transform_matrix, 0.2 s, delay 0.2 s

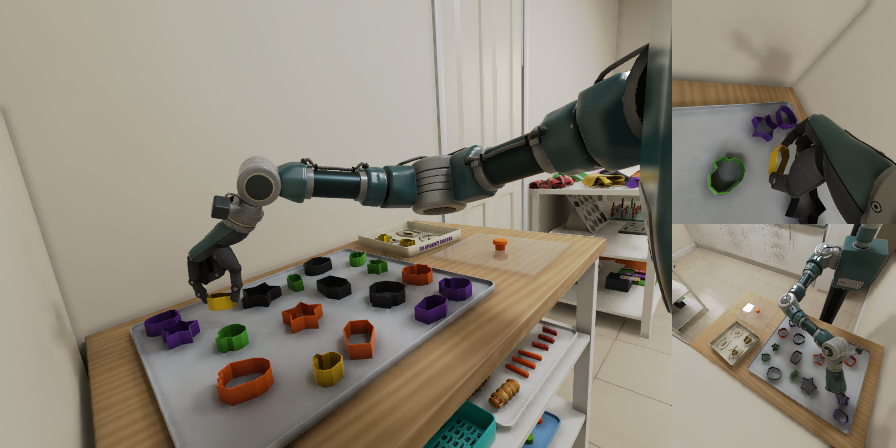R 656 63 926, 0 1 -100, 86 52 0, 26, tips 15 18 124, 16 73 126, 6 45 63, -10 41 57, -21 40 51. Base. Camera 128 314 1147, 65 -73 -21, -75 -65 -12
matrix: -0.515 0.857 0.000 0.656 0.857 0.515 0.006 0.063 0.005 0.003 -1.000 0.926; gripper: 0.026; thumb: 0.015 0.018 0.124; index: 0.016 0.073 0.126; middle: 0.006 0.045 0.063; ring: -0.010 0.041 0.057; little: -0.021 0.040 0.051
base: 0.000 0.000 0.000

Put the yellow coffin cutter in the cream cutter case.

matrix: -0.408 0.913 0.001 0.653 0.913 0.408 0.007 -0.020 0.006 0.003 -1.000 0.941; gripper: 0.011; thumb: 0.016 0.029 0.123; index: 0.016 0.061 0.123; ring: -0.011 0.042 0.056; little: -0.021 0.041 0.051
